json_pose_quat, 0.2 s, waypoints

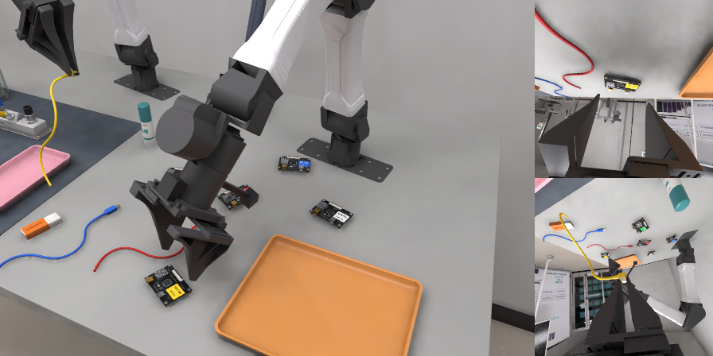R 380 -96 216, 2 75 -66, -100 4 1, 10. L 492 252 50, 64 -17 -75, 27 96 2, 75. Camera 781 602 531, -65 -45 -61, -57 82 0
{"right": {"position": [0.380, -0.096, 0.216], "rotation": [0.293, -0.631, 0.658, 0.289], "gripper": 0.010}, "left": {"position": [0.492, 0.252, 0.050], "rotation": [0.353, 0.128, 0.926, -0.041], "gripper": 0.075}}

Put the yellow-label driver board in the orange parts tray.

{"right": {"gripper": 0.000}, "left": {"position": [0.493, 0.251, 0.049], "rotation": [0.355, 0.128, 0.925, -0.042]}}
